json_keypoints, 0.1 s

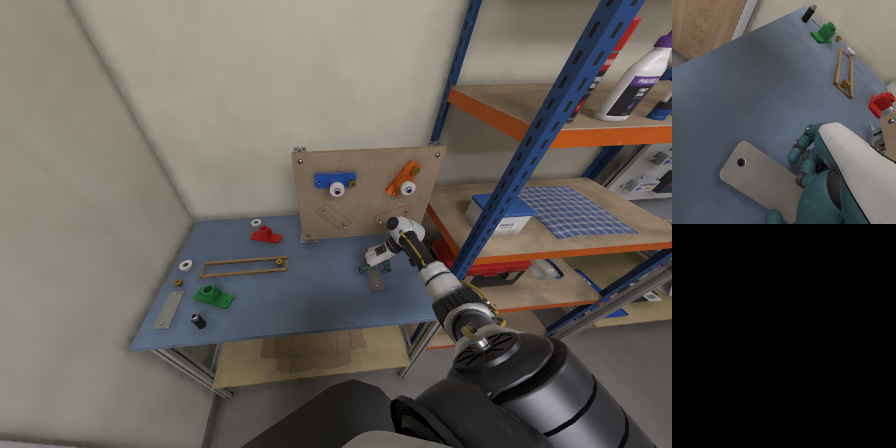R 429 -422 833, 0 0 -100, 39 92 0, 35, tips 15 12 111, 16 81 111, 6 43 74, -10 40 66, -21 39 59. Base. Head -30 42. Camera 65 -47 1544, 64 -37 -67, -50 -87 0
{"arm": {"points": [429.0, -421.7, 952.5, 418.0, -446.8, 832.5, 439.4, -396.3, 832.5], "thumb": [15.4, 12.2, 110.9], "index": [15.7, 80.8, 111.2], "middle": [6.1, 43.4, 74.3], "ring": [-9.9, 40.2, 65.9], "little": [-21.1, 39.4, 59.3]}, "base": [0.0, 0.0, 0.000], "head": [-0.521, 0.732]}

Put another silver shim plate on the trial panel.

{"arm": {"points": [429.4, -421.5, 948.1, 418.8, -447.1, 828.2, 440.8, -396.3, 828.1], "thumb": [15.2, 12.6, 111.4], "index": [15.6, 80.8, 111.2], "middle": [6.1, 43.4, 74.4], "ring": [-10.0, 40.3, 65.7], "little": [-20.8, 39.4, 59.1]}, "base": [-0.2, 0.1, 0.000]}
